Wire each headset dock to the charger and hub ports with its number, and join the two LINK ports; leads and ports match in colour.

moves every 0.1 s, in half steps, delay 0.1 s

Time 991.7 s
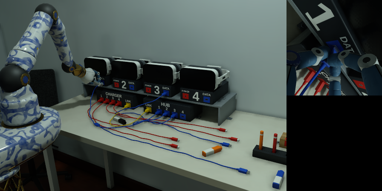C519 R428621668549557566587459472008t500484645i498499636m486509646e395516581

Rt500498500i502501500m498500500
Rt500498500i503501501m497500500
Rt500498500i503502501m497501500
hold
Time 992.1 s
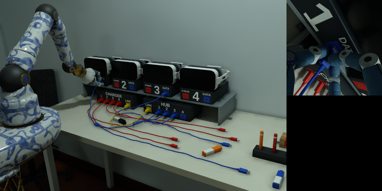C519 R429621669549557566587459471011t500481645i500500637m483510646e395517582

Rm499500500
hold
Rm501499500
R497498497
R496498494
R491498489i505503503m499501500
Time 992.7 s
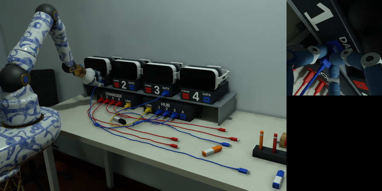C519 R429621668549557566587459471011t500480645i501500637m483509646e395516581

R487500483500498500500t500499500i511507506
R485500480t500498501i513508507
R485498480m499501501
R485498480i507504504
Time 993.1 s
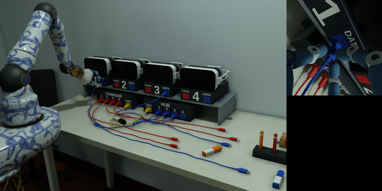C519 R425620664548557567587459472022t500479646i513507643m482510646e394514580

R487498483500498500500i505503503m499501501
R491500489t500499500i504502502
Ri503502501
Ri502501501
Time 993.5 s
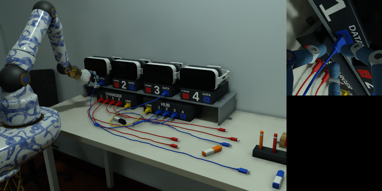C519 R423620661548557567587459473028t500478646i518510646m481511647e394513579

hold
R502500501t500502500i498499500m502499500
R505504504i497498499m503498499
R508508507t500505498i493496497m508495497
R510510508498500499500t500500501i500499500m501500500
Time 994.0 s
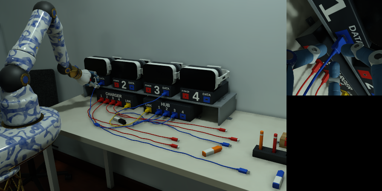C519 R424621662548557567587459473022t500480646i516509646m484509646e394514580

R508508507t500503499i496498498m504498498
R505504504t500499501i502501501m497502501
Rt500502499i498499499m502499499
Rt500500501i503502502m497501502
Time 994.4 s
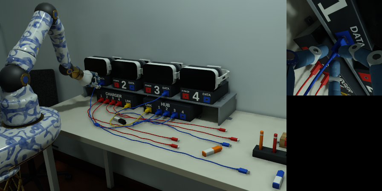C519 R426622663548557567587459473020t500481646i515509646m485509646e395515580

R500500500t500501500i500500501m500500501
Rt500503501i498499502m502499502
Rt500504500m504498500
Rt500504500i496498500m504498500
Rt500505500i495497500m505497500
Rt500504500i495497500m504497500
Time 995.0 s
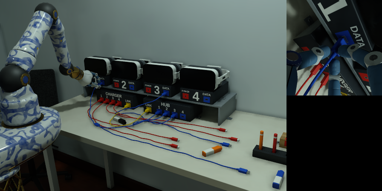C519 R426623663548557567587459473013t500485646i512507647m488507647e395516580

Rt500504500i495497500m505497500
Rt500505500i499500499m505497499
Rt500503499i495497497m505498498
Rt500507496i489494494m510494494
Rt500508496i488493494m511493493
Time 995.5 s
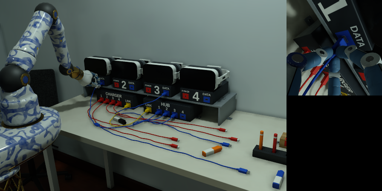C519 R426622663548557567587459473005t500489647i509505647m491505647e395515580

R503500503i487493494m512493493
R504500506t500506497i490495495m509495495
R504498508
R506494508
R507490511
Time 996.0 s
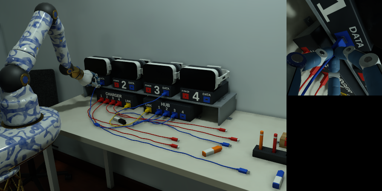C519 R426622664548557567587459473004t500489647i507504646m490505647e395515580

R508490513i493496496
R510492514
R510496516
hold
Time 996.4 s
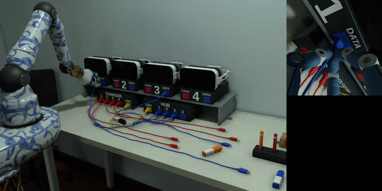C519 R426621664547558566587459474003t500489647i505503645m489504647e394515580

R510498514
hold
hold
R510496516
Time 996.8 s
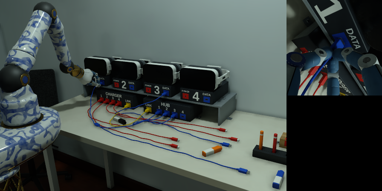C519 R426621664547558566587459474003t500488647i505503645m489504647e394515580

R511494516503502499500
R513494519
R515496520
hold
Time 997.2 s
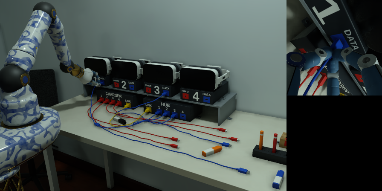C519 R427620665548558566587459473003t500488647i504502645m489504647e394515580

hold
Rt500508496i495497497m512496494
Rt500509496i494496496m514495493
R511498512t500510496i493496496m515495493
R504498506t500511495i492495495m516494492
R499498502i491495495
R499498502t500507496i496498497m511497494
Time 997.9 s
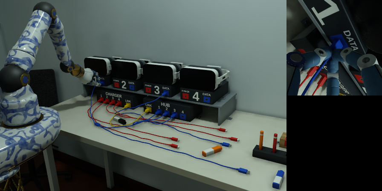C519 R427620665548558566587459473002t500489647i503502645m489503647e394514580

R499498502t500499498i505503500m502501497
Rt500494500i511506502m496505499
Rt500493500i512507502m495505499
Rt500494501i509505502m494505500
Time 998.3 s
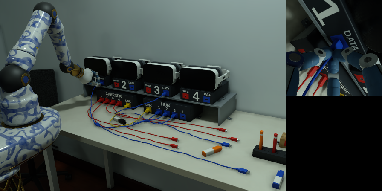C519 R426620665548557566587459473009t500486646i509505645m489506646e394515580

Rm496502501
Rt500500501m499501501
R501500498t500499500i502501500m499501500
R497498495m499500500
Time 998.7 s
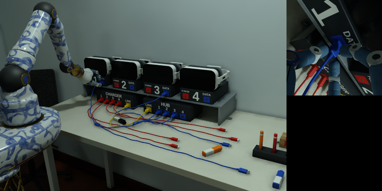C519 R426620665548557566587459473020t500482647i515509646m484509647e394515580

R494494492
R491492489
R489492484t500497500i503501500m497502500
R479486468t500496500i504502500m496502500
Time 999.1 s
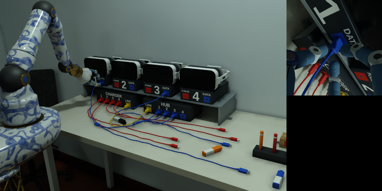C519 R424619662548557566587459473023t500480647i517510646m483509647e393513578

R466478449m497502500
R458474434500508500500
R461476426500516500500
R495486425500522500500
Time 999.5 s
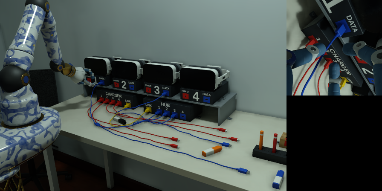C519 R417614649551557564585459468030t500477647i520511646m480511647e387505571

R536494430500524500500
R563500434498524499500
R570504439498524499500
R576504441500526500500
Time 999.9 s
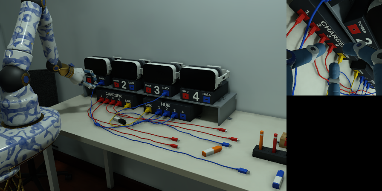C519 R428613634562557554579459454030t500477647i520512646m480511647e389502568

R579502444500526500500
R577502445500524500500
R577502445500524500500
R576500443500524500500
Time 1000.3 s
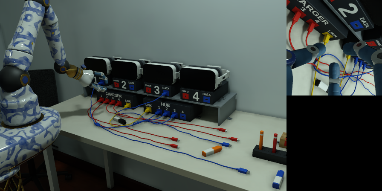C519 R446614622571557542569459440030t500477647i520512646m480511647e394502565

R574502442500524500500
R573502438498524499500
R572502435498524499500
R568500432501524498500
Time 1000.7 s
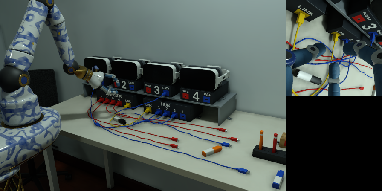C519 R462614608577557529557459429030t500477647i520512646m480511647e399502563

R565502429501524498500
R562502426500524500500
R561502421500524500500
R558502418500524500500
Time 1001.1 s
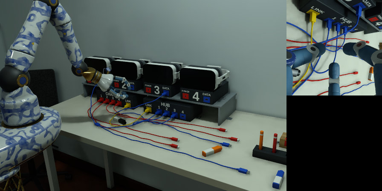C519 R476615591581557515543459420030t500477647i520512646m480511647e405503560

R556502417500524500500
R557502415500524500500
R556504413498524499500
R554508417498524499500
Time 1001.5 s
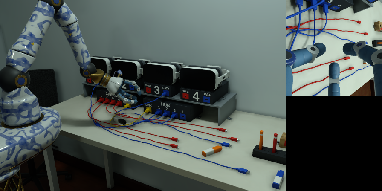C519 R489615572582557500529459413030t500477647i520512646m480511647e411504557

R556512419500524500500
R556524424500524500500
R553538429500524500500
R547554440500524500500
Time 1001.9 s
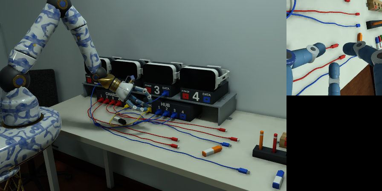C519 R501621555581557486513459410030t500477647i520512646m480511647e420509556

R542566448501524498500
R537572457501524498500
R533576464500522500500
R530568474500516500500
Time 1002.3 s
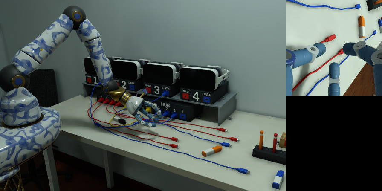C519 R510636544578556472496459409031t500477647i520512646m480511647e432524561

R525554483500510500500
R515528492500506500500
R505508497
hold
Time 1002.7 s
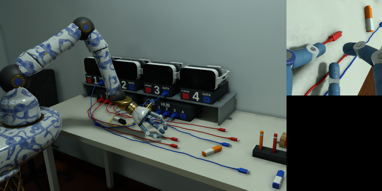C519 R513643542576556467491459409031t500477647i520512646m480511647e436532562

hold
R523500495500504500500
R544502489499510502500e515516492
R551504485499512502500
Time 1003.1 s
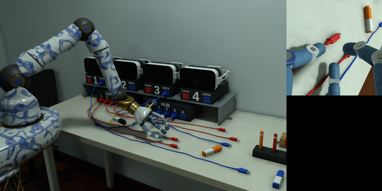C519 R518644540574557465488459410031t500477647i520512646m480511647e438533562

R549508484501510503500
R535514488500506500500
R522518490500502500500
R510510495
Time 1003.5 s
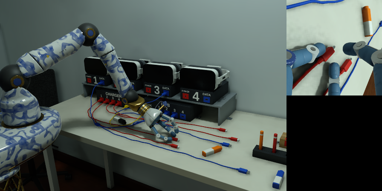C519 R526647538572557461484459410031t500477647i520512646m480511647e442539561

hold
hold
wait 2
R500502500
R500506500
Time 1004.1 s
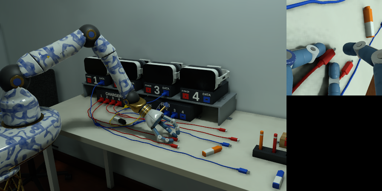C519 R526647538572557461484459410031t500477647i520512646m480511647e442539561

R500508500
R500500500
hold
Rt500498501
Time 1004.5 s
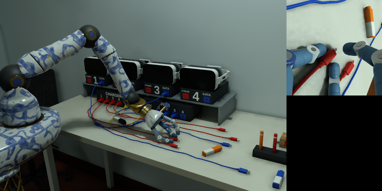C519 R526648538572557461484459410030t500477646i520512646m480511647e442540561

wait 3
R498504499t500501500i499499500m502499500
R498508499t500507500i494497500m507496500
R500510500t500511500i490495500m509494500
R501510498t500501500i497498499m503498499
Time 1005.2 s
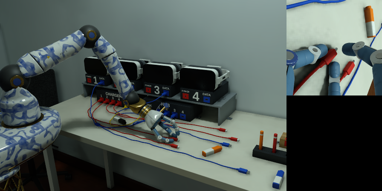C519 R526648538572557461484459410019t500484646i516509647m486509647e442540561

R501508498t500507497i489494495m510493495
Rt500510494i485491490m516490489
Rt500512494i484491490m517489489
Ri489494494
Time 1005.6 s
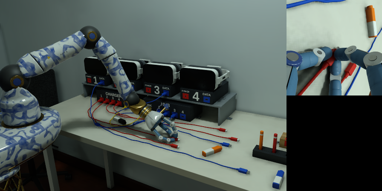C519 R526649538572557461484459410004t500488644i505503640m491509645e443541561

Ri494496497m513487491
hold
Ri495497497m513487490
hold
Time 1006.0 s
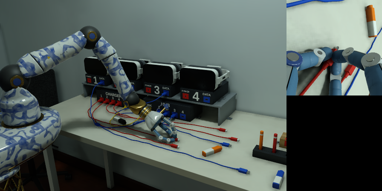C519 R526649538572557461484459410004t500488644i504502640m490508645e443541561

R498498499
R494470500m513486490
R484440503t500508496i498498499m510487492
R458430507t500506498i501500501m507488494
R433438512t500507497i500500501m508488493
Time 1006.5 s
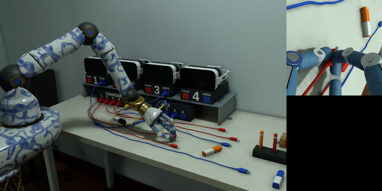C519 R523641538572557461484459410004t500488644i504502640m490508645e437531560

R420452520t500509496i498499499m510487492
R414464525t500511494i495498497m512486491
R412472532t500512494i495497496m512485490
R411478540
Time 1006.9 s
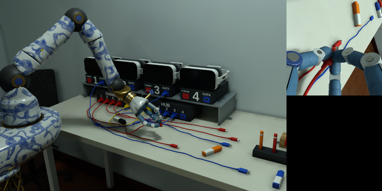C519 R506631543572557462484460410004t500487645i503502641m490507645e426519562

R415484548i496498498
R417488555498500499500
R418492566498494499500
R420496571498486499500
